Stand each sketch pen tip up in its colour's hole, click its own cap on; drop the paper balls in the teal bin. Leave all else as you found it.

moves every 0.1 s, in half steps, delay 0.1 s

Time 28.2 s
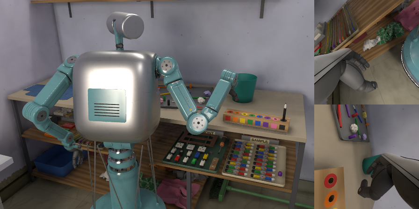C523 R598653623549586515485491598011t517528606i517565608m506543574e539657556 L371749621495597475481474405046t515484624i521423625m504423625e350640568

R431504569496472526500e537494529
R429504572496472523500
R428506574497470521500
R427506573496470519500
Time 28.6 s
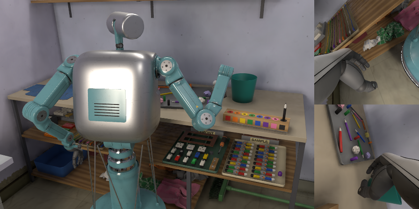C523 R582654639529594520467490594011t517528606i517565608m506543574e548655562 L371749621495597475481474405046t515484624i521423625m504423625e350640568

R427506573494470518500
R427506573495470516500
R427506576496472514500
R427506576496472511500e533492562
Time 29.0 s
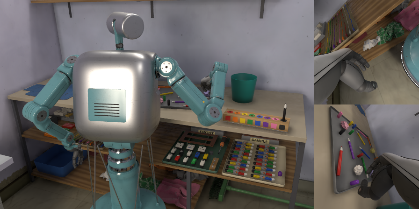C523 R566655655512597521448489585011t517528606i517565608m506543574e556653570 L371749621495597475481474405046t515484624i521423625m504423625e350640568

R427506573497472510500
R427506573498474508500
R429506572499476506500
R429506572499478506500e508500581
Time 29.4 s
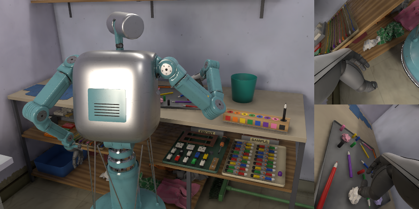C523 R549657670502598518433488573011t517528606i517565608m506543574e563650584 L371749621495597475481474405046t515484624i521423625m504423625e350640568

R428506574499478506500e495506587
R425506576500478504500e484506593
R424504578500478504500e475506594
R424506578500480504500e466506594
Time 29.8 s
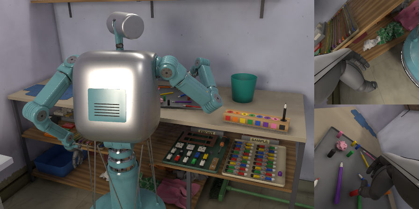C523 R534659686496599516423487562011t517528606i517565608m506543574e564650603 L371749621495597475481474405046t515484624i521423625m504423625e350640568

R422506577501482503500e460504590
R423508575501482503500e454502586
R423508575501484503500
R423508575502486501500
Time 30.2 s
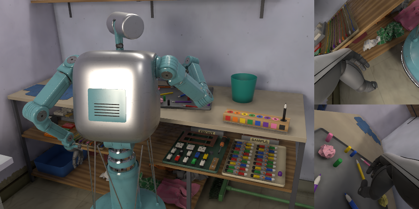C523 R515661704491599513414486549011t517528606i517565608m506543574e552650627 L371749621495597475481474405046t515484624i521423625m504423625e350640568

R423508575502486501500
R424510574502488501500
R427512568502490501500
R437514560502492501500
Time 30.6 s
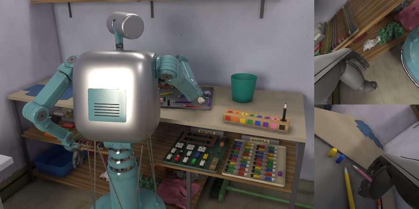C523 R500663718490599512410486542011t517528606i517565608m506543574e543647640 L371749621495597475481474405046t515484624i521423625m504423625e350640568

R447518550502494501500
R464524537502496501500
R480526523
R491518511
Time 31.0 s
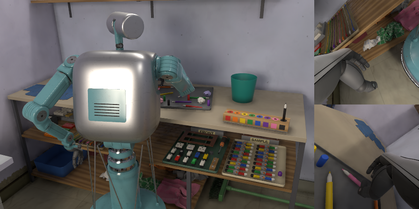C523 R490667728489599512409485538011t517528606i517565608m506543574e533643649 L371749621495597475481474405046t515484624i521423625m504423625e350640568

hold
R501502498500500500500
R501500498
R500502500
R503516499
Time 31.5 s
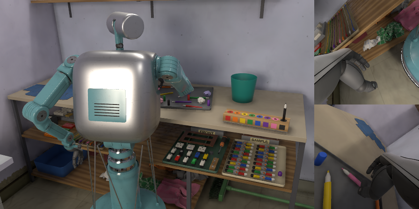C523 R490669729489599512409485538011t517528606i517565608m506543574e532643650 L371749621495597475481474405046t515484624i521423625m504423625e350640568

R506530497
R505534496
R501530498
R504522498498500499500
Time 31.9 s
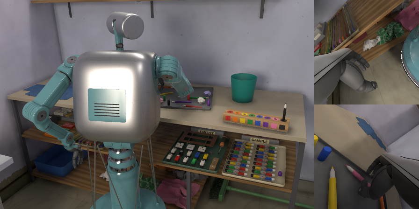C523 R490675728489599512409485538011t517528606i517565608m506543574e532645648 L371749621495597475481474405046t515484624i521423625m504423625e350640568

R509512496498500496500
R512506495497500494500
R511504497497500494500
R508504498498500492500
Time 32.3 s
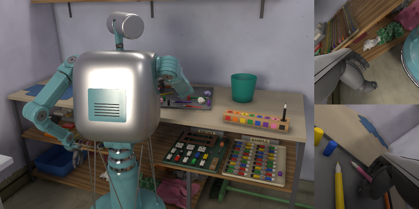C523 R492677727491599511408488538011t517528606i517565608m506543574e532645648 L371749621495597475481474405046t515484624i521423625m504423625e350640568

R506504497498500492500
hold
R500502500
R500502500
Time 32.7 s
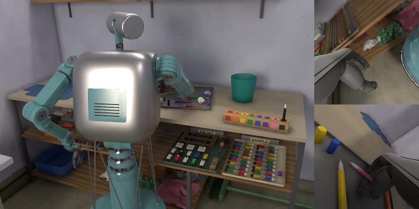C523 R494678727496599509408493538011t517528606i517565608m506543574e533645648 L371749621495597475481474405046t515484624i521423625m504423625e350640568

Rt501505500i501495500
hold
Ri501495500
Rt500502500i500495500
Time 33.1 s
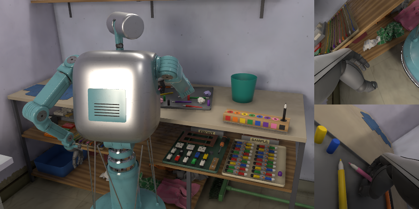C523 R494678727496599509408493538006t518531606i518562608m506543574e533645648 L371749621495597475481474405046t515484624i521423625m504423625e350640568

Ri500495500
Rt500502500i501495500
Rt500503500i500499500
Rt501503498i501495497m500501499
